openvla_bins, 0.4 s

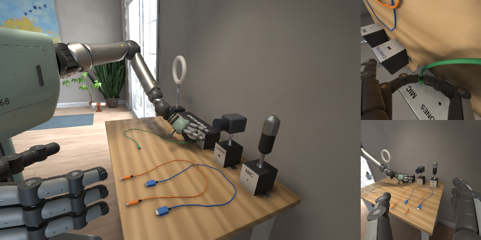R -153 65 233, 63 -17 76, 77 24 -59, 126, tips 0 -75 145, 23 74 147, 0 74 147, -23 74 147. L 82 106 838, 72 69 -4, -33 40 86, 5, tips 0 13 128, 23 -92 137, 0 -10 130, -23 -95 136. Base. Camera 426, 6 -93 -35

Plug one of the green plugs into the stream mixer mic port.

128 128 128 128 128 128 255 128 128 128 128 128 128 128 128 128 128 128 128 133 127 130 128 128 128 0 128 128 128 128 135 132 128 128 128 128 135 132 128 128 128
